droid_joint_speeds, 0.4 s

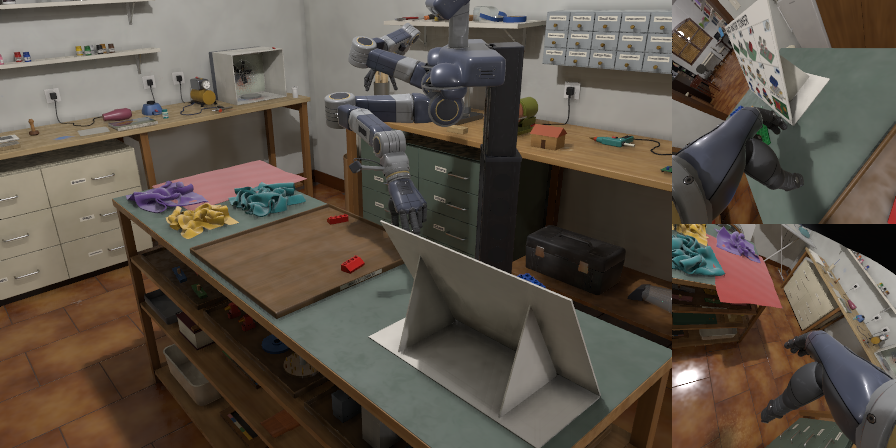R joints 16 112 76 101 -79 -115 -110, 302 -499 311, 0 0 -100, 100 0 0, 96, tips 15 -12 123, 21 106 124, 4 106 125, -13 107 122, -28 104 102. L joints 7 89 98 110 -84 -45 -4, 194 597 133, -2 2 -100, 40 -92 -3, 76, tips 15 -1 124, 24 -92 126, 6 -92 125, -10 -40 66, -21 -39 59. Torso joints 613. Base. Camera 171 1853 707, 14 -91 -39, -99 -13 -5

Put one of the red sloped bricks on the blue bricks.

[0.00, 0.00, 0.00, 0.00, 0.00, 0.00, 0.00, 0.00, 0.000, 0.000, 0.000, 0.000, 0.000, 0.000, 0.000, 0.000, 0.000, 0.000, 0.000, 0.000, 0.000, 0.000, 0.000, -0.40, 0.06, 0.05, 0.21, 0.76, -0.20, -1.31, 0.21, 0.000, 0.000, 0.000, 0.000, 0.000, 0.000, 0.000, 0.000, 0.000, 0.000, 0.000, 0.000, 0.000, 0.000, 0.000, 0.001, 0.000, 0.000, 0.000]
